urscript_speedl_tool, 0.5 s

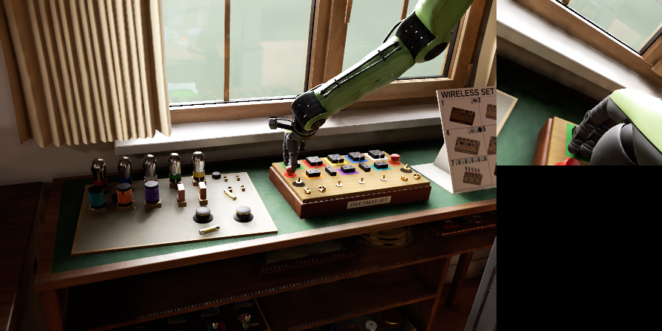R 129 477 1040, -2 100 8, -1 -8 100, 25, tips 8 27 123, 24 64 125, 7 71 126, -11 43 56. Base. Camera 569, 1 43 91, 100 -3 0

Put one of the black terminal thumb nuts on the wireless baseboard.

speedl(in_tool([0.079, 0.039, -0.166, -0.31, -0.22, -0.02]), a=5)
rq_move(171)
set_thumb([0.013, -0.005, 0.002])
set_index([0.001, 0.010, 0.002])
set_middle([0.000, 0.000, 0.000])
set_ring([0.003, -0.005, 0.017])
set_base([0.000, 0.000, 0.000])
